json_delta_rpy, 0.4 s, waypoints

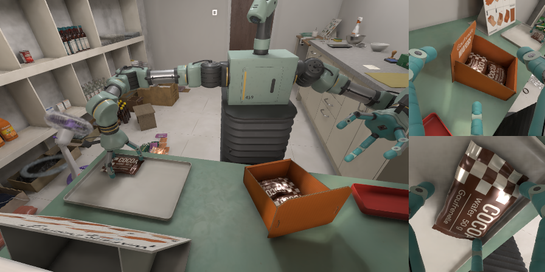R 356 -567 24, 0 0 -100, -99 13 0, 125, tips 0 -70 146, 61 35 147, -61 35 147. L 487 185 205, 46 -82 -34, -55 -56 62, 119, tips 0 68 147, 59 -34 147, -58 -34 147. Base. Camera 910 -205 527, -82 -5 -56, -4 100 -3

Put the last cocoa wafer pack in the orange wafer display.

{"right": {"position": {"x": 11.5, "y": -1.6, "z": 3.6}, "rotation": {"roll": 0.0, "pitch": -0.1, "yaw": 0.0}, "thumb": {"thumb_x": 0.0, "thumb_y": 0.6, "thumb_z": 0.2}, "index": {"index_x": 0.4, "index_y": -0.1, "index_z": -0.1}, "middle": {"middle_x": -1.0, "middle_y": 0.0, "middle_z": 0.0}}, "left": {"position": {"x": 0.1, "y": 0.1, "z": -0.1}, "thumb": {"thumb_x": 0.0, "thumb_y": 0.3, "thumb_z": -0.6}, "index": {"index_x": -0.5, "index_y": 0.2, "index_z": -0.2}, "middle": {"middle_x": 0.5, "middle_y": -0.1, "middle_z": 0.5}}, "base": {"forward": 0.0, "left": 0.1, "turn_left": 0.0}}
